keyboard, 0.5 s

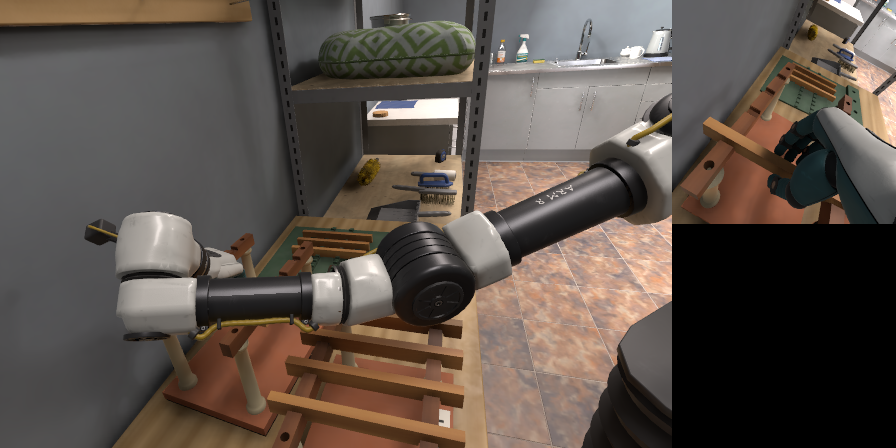R -248 379 465, -24 97 10, 29 -2 96, 22, tips 15 28 124, 21 65 126, 4 65 126, -12 65 121, -27 67 109. Base. Camera 583, -4 47 88, 100 9 0

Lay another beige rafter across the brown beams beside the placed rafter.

> d1 r33 w1 k1 z2
